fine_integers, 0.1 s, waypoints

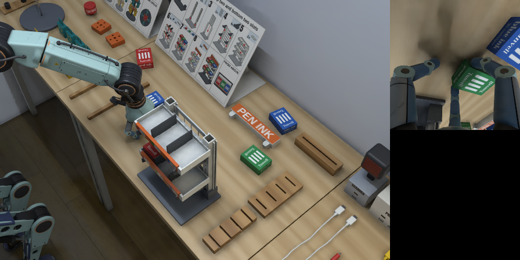R 509 -364 874, 14 -1 -99, 99 -7 14, 65, tips 0 -39 147, 36 21 146, -35 20 147. Base. Camera 44 -1197 2062, 39 48 -79, 77 -64 -1
50911,-36376,87436,22182,20745,1461,6490,0,-3933,14686,3586,2080,14646,-3528,2002,14681,0,0,0

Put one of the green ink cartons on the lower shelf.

50941,-36393,87420,22277,20648,1494,6111,0,-3865,14682,3346,1927,14639,-3382,1928,14673,-13,39,0
